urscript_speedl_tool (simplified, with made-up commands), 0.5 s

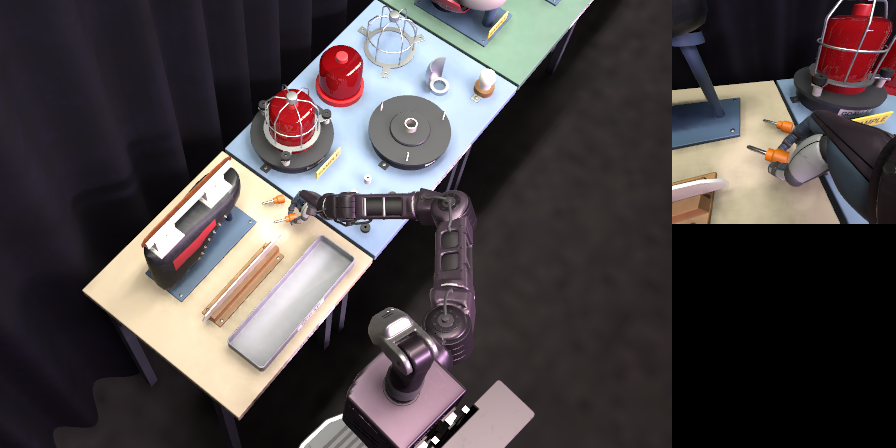R -30 1888 977, -54 81 -25, -29 10 95, 8, tips 14 25 104, 13 53 105, 6 38 53, -8 36 47, -18 35 43. Base. Camera 1922, 4 89 45, 100 -4 0

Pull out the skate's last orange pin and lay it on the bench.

speedl(in_tool([-0.016, 0.003, 0.022, 0.00, 0.00, -0.01]), a=5)
rq_move(255)
set_thumb([0.000, 0.000, 0.000])
set_index([0.000, 0.000, 0.000])
set_middle([0.000, 0.000, 0.000])
set_ring([0.000, 0.000, 0.000])
set_little([0.000, 0.000, 0.000])
set_base([0.000, 0.000, 0.000])
